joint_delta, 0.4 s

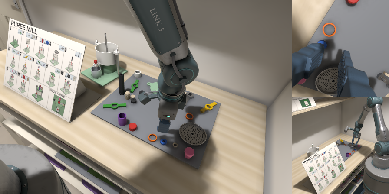R joints 28 26 121 21 26 21, 474 -194 105, 18 8 -98, 90 38 20, 28. Torso joints 234. Base. Camera 113 -322 546, 64 36 -68, 54 -84 6

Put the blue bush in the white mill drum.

R520575503576423424500 B500500500
